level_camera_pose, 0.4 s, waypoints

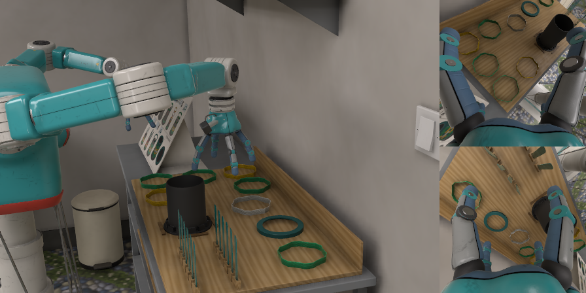R -8 435 1319, 0 100 0, -33 0 94, 126, tips 0 -73 123, 72 0 123, 0 72 123, -72 0 123. L -229 432 1810, 59 65 -48, 10 -64 -76, 126, tips 0 91 111, 90 0 112, 0 -89 112, -90 0 112. Base. Camera 1492, -1 29 96, 100 4 0
R498609580500600500467500594126t500500500i500500500m500500500r500500500 L443608703559565452510436424126t500500500i500500500m500500500r500500500 B500500500

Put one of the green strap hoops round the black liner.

L451614700575542448498424435126i501500499m500499499r499500499
